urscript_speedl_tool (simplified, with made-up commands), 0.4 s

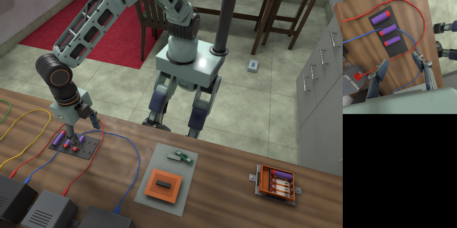R -284 641 427, 1 100 0, 42 0 91, 81. Base. Camera 1582, 0 78 63, 100 -1 0

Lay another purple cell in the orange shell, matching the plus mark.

speedl(in_tool([0.121, -0.032, 0.068, 0.01, 0.01, -0.32]), a=5)
rq_move(106)
set_base([0.000, 0.000, 0.000])
